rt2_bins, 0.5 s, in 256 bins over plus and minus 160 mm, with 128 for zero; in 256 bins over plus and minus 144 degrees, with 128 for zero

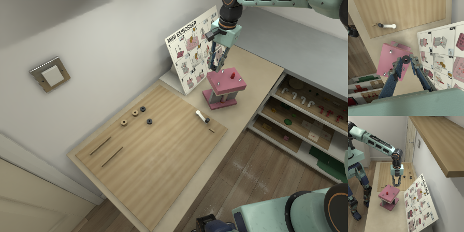R 649 44 210, 0 1 -100, 74 67 0, 26. Base. Camera 68 356 743, 54 -14 -83, -18 -98 4

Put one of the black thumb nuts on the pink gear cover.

0 144 85 120 128 128 136 255 128 128 128
